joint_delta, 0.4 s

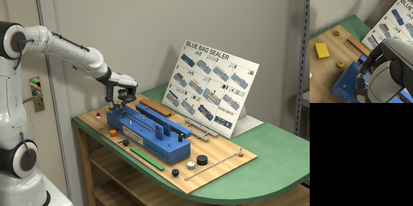R joints -24 3 121 -37 23 36, 584 210 85, 5 0 -100, 99 14 5, 1, tips 25 50 154, 26 81 156, 9 63 89, -14 60 80, -31 59 72. Torso joints 457. Base. Camera -321 -1293 960, 52 73 -44, 80 -60 -5

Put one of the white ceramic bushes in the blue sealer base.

R501507505486488521499t500504500i501495498m500501500r499501499l501500500 B500500500
